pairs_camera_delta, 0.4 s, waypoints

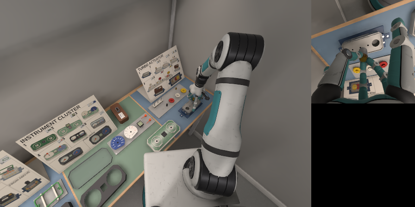R 276 -37 983, 0 56 83, -88 -39 26, 15, tips 0 -15 146, 97 -31 141, 9 13 146, -9 12 146, -100 -33 140. Camera 1763, 0 -56 -83

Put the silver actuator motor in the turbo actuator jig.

position x=-33 y=+31 z=-12 rotation rx=+0.0 ry=+8.6 rz=+13.3 grip=-14 thumb thumb_x=+0 thumb_y=+15 thumb_z=-8 index index_x=-3 index_y=+1 index_z=+2 middle middle_x=-7 middle_y=-10 middle_z=-7 ring ring_x=+8 ring_y=-11 ring_z=-7 little little_x=+0 little_y=+0 little_z=+0
